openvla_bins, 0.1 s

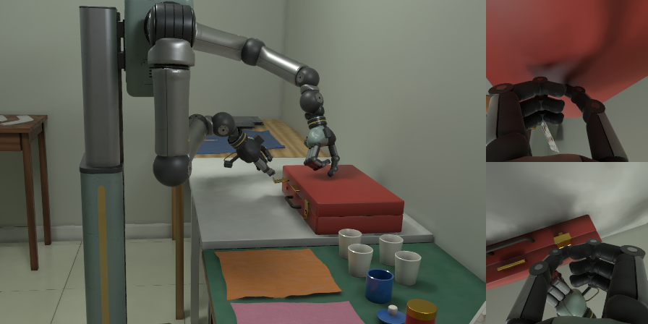R 90 29 1742, 65 61 45, -15 -48 86, 0, tips 0 0 145, 23 11 108, 0 11 108, -23 11 108. L 274 31 1696, 23 96 -14, 92 -17 34, 0, tips 0 0 145, 23 -11 108, 0 -12 108, -23 -11 108. Base. Camera 1312, 3 -97 -24

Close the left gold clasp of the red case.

128 128 128 128 128 128 0 128 128 128 128 128 128 128 128 128 128 128 128 128 128 128 128 128 128 0 128 128 128 128 128 128 128 128 128 128 128 128 128 128 128
